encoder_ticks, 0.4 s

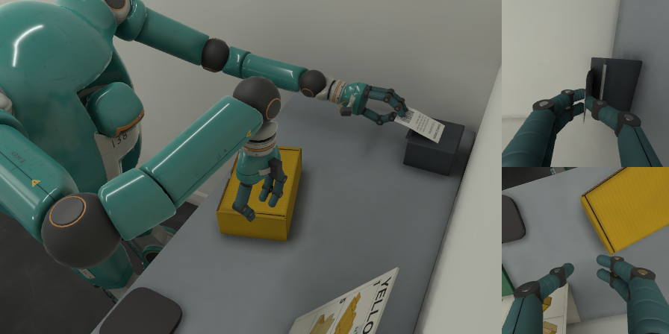R joints 82 53 -57 97 89 -99 -1, 474 -164 165, -6 1 -100, 48 88 -2, 33, tips 0 -26 146, 12 24 146, -12 24 146. L joints 47 36 -29 65 28 -5 19, 749 237 108, 94 -30 -13, -13 4 -99, 0, tips 0 6 144, 12 -6 146, -12 -6 146. Torso joints 474. Base. Camera 618 -698 759, -20 72 -67, 98 20 -8
2978,2651,1396,3147,3061,919,2032,33,0,-26,146,12,24,146,-12,24,146,2583,2457,1722,2791,2370,1987,2265,0,0,6,144,12,-6,146,-12,-6,146,474,0,0,2048

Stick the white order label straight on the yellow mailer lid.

2978,2651,1396,3147,3061,919,2032,33,0,-26,146,12,25,147,-12,25,146,2577,2492,1755,2888,2373,1901,2277,0,0,-17,129,12,13,135,-12,14,135,474,0,0,2048
